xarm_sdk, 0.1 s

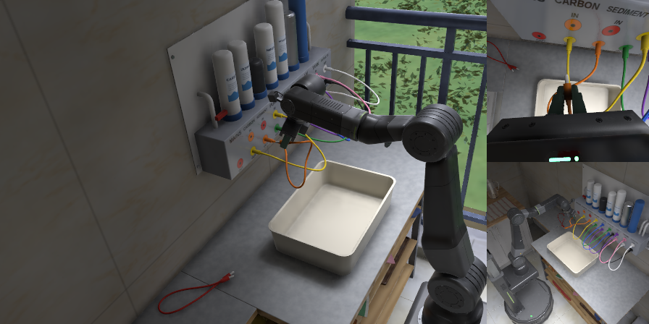R 620 -124 1190, 43 -5 -90, 16 -98 13, 12. Base. Camera -32 890 1992, 52 -63 -58, -82 -55 -13
arm.set_servo_cartesian([620.1, -124.2, 1189.6, 171.9, -24.4, 12.7])
arm.set_gripper_position(94)
base.move(0.0, 0.0, 0.0)

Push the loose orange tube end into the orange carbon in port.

arm.set_servo_cartesian([663.5, -123.2, 1189.4, 178.2, -29.8, 2.3])
arm.set_gripper_position(0)
base.move(-0.2, 0.0, 0.0)
